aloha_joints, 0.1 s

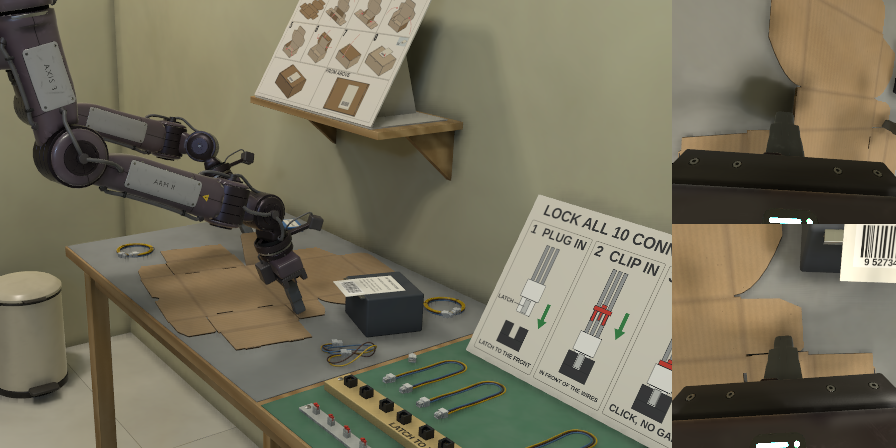R joints 9 4 -12 63 -1 -50 14, 537 -180 819, 35 0 -94, 1 -100 0, 0. L joints 12 -3 13 63 -38 -51 26, 551 150 867, 35 -40 -85, 0 -90 43, 0. Torso joints 945. Base. Camera -37 -1549 1452, 41 86 -30, 91 -42 3
[0.202, -0.045, 0.235, 1.098, -0.671, -0.893, 0.462, 0.00, 0.157, 0.061, -0.218, 1.091, -0.023, -0.880, 0.236, 0.00, 0.945, 0.000, 0.000, 0.000]

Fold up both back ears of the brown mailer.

[0.178, -0.070, 0.125, 1.153, -0.560, -0.921, 0.470, 0.00, 0.165, 0.056, -0.216, 1.061, -0.030, -0.865, 0.236, 0.00, 0.944, 0.000, 0.000, -0.001]
